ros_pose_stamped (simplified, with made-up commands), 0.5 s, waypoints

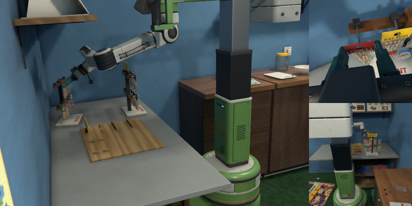R 872 -289 1075, 80 -22 -57, -26 -96 0, 51. Base. Camera 899 1550 1459, -29 -91 -29, -95 31 -6
pose: {position: {x: 0.8719, y: -0.2894, z: 1.0752}, orientation: {x: 0.877, y: -0.119, z: 0.461, w: 0.060}}
gripper: {position: 0.0514}
base: {forward: 0.0000, left: 0.0000, turn_left: 0.000}

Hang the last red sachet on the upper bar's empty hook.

pose: {position: {x: 0.8935, y: -0.2951, z: 1.0677}, orientation: {x: 0.877, y: -0.119, z: 0.462, w: 0.061}}
gripper: {position: 0.0498}
